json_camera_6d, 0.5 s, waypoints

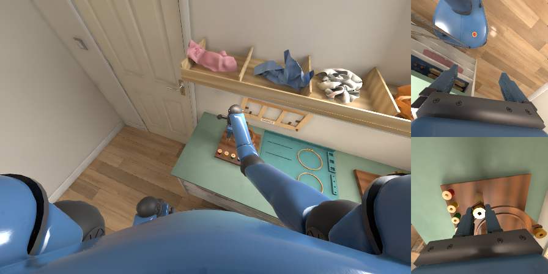R 162 -16 929, 0 55 84, 31 -79 52, 27. L -212 381 693, 0 55 84, -100 0 0, 94. Base. Camera 1735, 0 -55 -84
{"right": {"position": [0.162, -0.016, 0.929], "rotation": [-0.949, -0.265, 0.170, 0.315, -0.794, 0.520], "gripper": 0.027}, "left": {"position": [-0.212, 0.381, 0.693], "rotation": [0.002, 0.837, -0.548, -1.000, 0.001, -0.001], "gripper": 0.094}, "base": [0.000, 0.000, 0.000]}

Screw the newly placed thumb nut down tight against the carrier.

{"right": {"position": [0.162, -0.016, 0.929], "rotation": [-0.305, -0.797, 0.522, 0.952, -0.252, 0.171], "gripper": 0.017}, "left": {"position": [-0.212, 0.381, 0.693], "rotation": [0.002, 0.837, -0.548, -1.000, 0.001, -0.001], "gripper": 0.094}, "base": [0.000, 0.000, 0.000]}
